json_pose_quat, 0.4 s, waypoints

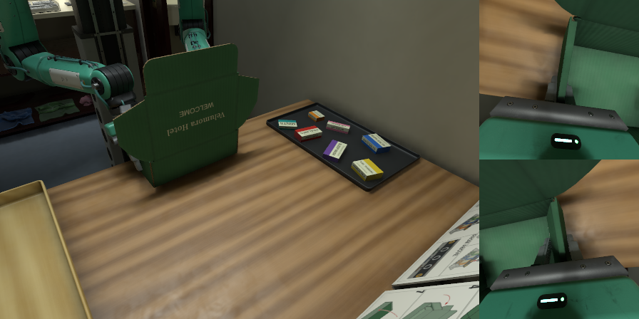R 457 -101 794, 39 9 -92, 4 -100 -8, 33. L 428 138 782, 39 1 -92, 3 -100 0, 9. Base. Camera 1086 -279 1279, -64 48 -61, 58 81 4
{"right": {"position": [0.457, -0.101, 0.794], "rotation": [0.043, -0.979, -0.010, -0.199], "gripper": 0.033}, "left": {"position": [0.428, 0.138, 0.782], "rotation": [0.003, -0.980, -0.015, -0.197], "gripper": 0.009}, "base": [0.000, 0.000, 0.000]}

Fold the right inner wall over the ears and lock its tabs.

{"right": {"position": [0.459, -0.107, 0.792], "rotation": [0.041, -0.979, -0.012, -0.199], "gripper": 0.000}, "left": {"position": [0.426, 0.138, 0.772], "rotation": [0.001, -0.980, -0.009, -0.201], "gripper": 0.001}}
